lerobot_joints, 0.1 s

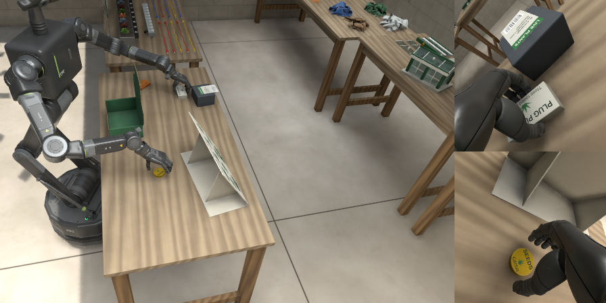R joints 45 38 -61 82 41 -50 27, 555 -197 38, 0 0 -100, 96 29 0, 76, tips 15 1 124, 21 92 126, 4 92 125, -12 93 122, -27 94 107. L joints 16 49 -22 84 29 -54 37, 493 458 20, 0 1 -100, -94 -35 0, 51, tips 15 -12 124, 21 -78 125, 4 -77 125, -13 -75 122, -28 -75 109. Torso joints 376. Base. Camera 968 -1324 1324, -6 72 -70, 98 17 9
{"right_j1.pos": 45.5, "right_j2.pos": 37.8, "right_j3.pos": -60.7, "right_j4.pos": 82.4, "right_j5.pos": 40.6, "right_j6.pos": -50.0, "right_j7.pos": 26.8, "right_grip.pos": 79, "right_thumb_x.pos": 15.0, "right_thumb_y.pos": 1.0, "right_thumb_z.pos": 124.2, "right_index_x.pos": 21.1, "right_index_y.pos": 92.1, "right_index_z.pos": 125.5, "right_middle_x.pos": 4.4, "right_middle_y.pos": 92.3, "right_middle_z.pos": 125.4, "right_ring_x.pos": -12.1, "right_ring_y.pos": 92.6, "right_ring_z.pos": 121.9, "right_little_x.pos": -27.4, "right_little_y.pos": 94.2, "right_little_z.pos": 107.4, "left_j1.pos": 16.3, "left_j2.pos": 49.4, "left_j3.pos": -21.8, "left_j4.pos": 84.0, "left_j5.pos": 29.5, "left_j6.pos": -54.3, "left_j7.pos": 37.4, "left_grip.pos": 53, "left_thumb_x.pos": 15.4, "left_thumb_y.pos": -11.8, "left_thumb_z.pos": 124.2, "left_index_x.pos": 21.1, "left_index_y.pos": -78.0, "left_index_z.pos": 125.4, "left_middle_x.pos": 3.9, "left_middle_y.pos": -77.1, "left_middle_z.pos": 125.0, "left_ring_x.pos": -13.0, "left_ring_y.pos": -74.9, "left_ring_z.pos": 121.7, "left_little_x.pos": -27.7, "left_little_y.pos": -74.8, "left_little_z.pos": 109.3, "t1.pos": 375.6, "forward.pos": 0.0, "left.pos": 0.0, "turn_left.pos": 0.0}

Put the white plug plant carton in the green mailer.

{"right_j1.pos": 45.5, "right_j2.pos": 37.8, "right_j3.pos": -60.7, "right_j4.pos": 82.4, "right_j5.pos": 40.6, "right_j6.pos": -50.0, "right_j7.pos": 26.8, "right_grip.pos": 79, "right_thumb_x.pos": 15.1, "right_thumb_y.pos": 1.9, "right_thumb_z.pos": 124.2, "right_index_x.pos": 21.1, "right_index_y.pos": 92.2, "right_index_z.pos": 125.5, "right_middle_x.pos": 4.4, "right_middle_y.pos": 92.4, "right_middle_z.pos": 125.4, "right_ring_x.pos": -12.1, "right_ring_y.pos": 92.8, "right_ring_z.pos": 121.8, "right_little_x.pos": -27.4, "right_little_y.pos": 94.3, "right_little_z.pos": 107.5, "left_j1.pos": 16.5, "left_j2.pos": 50.0, "left_j3.pos": -21.5, "left_j4.pos": 85.1, "left_j5.pos": 30.0, "left_j6.pos": -55.4, "left_j7.pos": 37.5, "left_grip.pos": 37, "left_thumb_x.pos": 15.5, "left_thumb_y.pos": -21.3, "left_thumb_z.pos": 123.5, "left_index_x.pos": 21.1, "left_index_y.pos": -73.0, "left_index_z.pos": 125.0, "left_middle_x.pos": 3.9, "left_middle_y.pos": -75.2, "left_middle_z.pos": 124.7, "left_ring_x.pos": -12.7, "left_ring_y.pos": -73.3, "left_ring_z.pos": 121.9, "left_little_x.pos": -27.6, "left_little_y.pos": -75.1, "left_little_z.pos": 109.3, "t1.pos": 375.6, "forward.pos": 0.0, "left.pos": 0.0, "turn_left.pos": 0.0}
